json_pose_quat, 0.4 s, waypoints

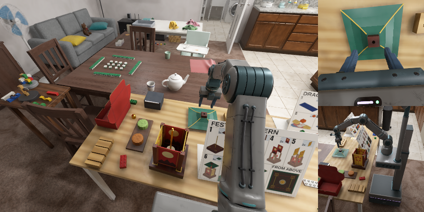R 671 34 137, -1 2 -100, 6 -100 -2, 60. Base. Camera 4 169 725, 70 16 -69, 23 -97 0
{"arm": {"position": [0.671, 0.034, 0.137], "rotation": [0.008, -0.999, -0.032, 0.003], "gripper": 0.060}, "base": [0.000, 0.000, 0.000]}

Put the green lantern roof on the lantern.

{"arm": {"position": [0.673, 0.026, 0.056]}}
